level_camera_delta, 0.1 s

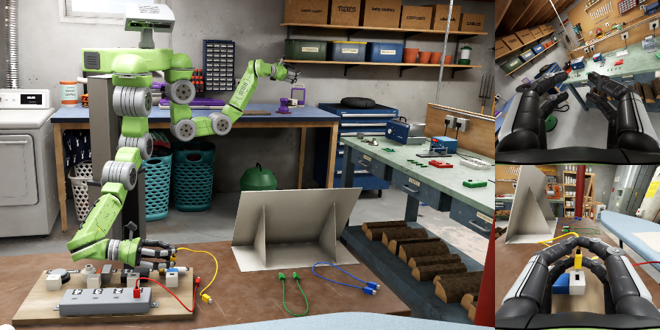R -200 610 1210, 99 11 8, 8 -7 -99, 0, tips 19 -4 147, 18 6 146, -18 11 145, -18 -11 145. L 236 140 2292, 76 10 65, 53 48 -70, 29, tips 18 23 147, 18 -23 146, -18 -23 146, -18 23 146. Base. Camera 726, 1 26 97, 100 -4 0

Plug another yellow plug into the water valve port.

R498511499499503497501t500532477i500459469m500459471r500540471 L500500499 B500500500
